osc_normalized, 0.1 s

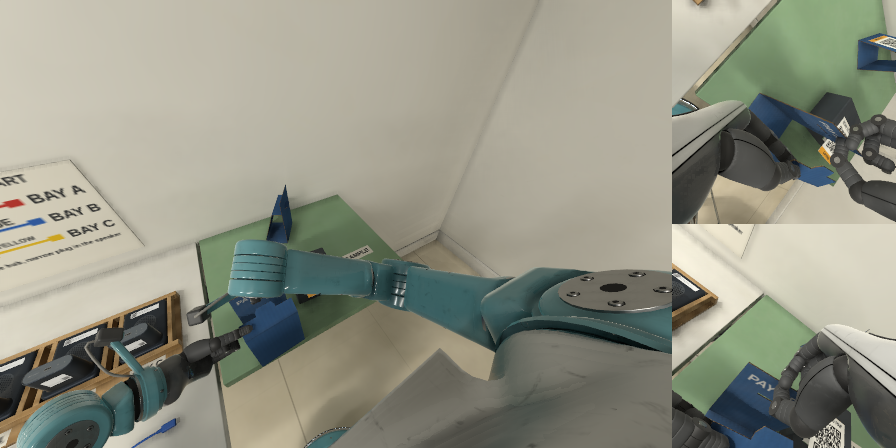R 434 -32 161, 1 10 -100, 100 -10 0, 0, tips 17 40 108, 22 43 98, 6 45 63. L 370 6 150, 1 -100 1, -33 0 94, 0, tips 15 -41 124, 17 -50 125, 6 -45 62. Base. Camera 128 -45 593, 62 -40 -68, -54 -84 0

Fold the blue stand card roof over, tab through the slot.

[0.000, 0.000, 0.000, 0.000, 0.000, 0.000, 1.00, 0.000, 0.000, 0.000, 0.000, 0.000, 0.000, 0.000, 0.000, 0.000, 0.022, -0.001, -0.013, -0.002, 0.110, -0.001, 0.99, 0.000, 0.000, 0.000, 0.000, 0.000, 0.000, 0.000, 0.000, 0.000, 0.000, 0.000, 0.000]
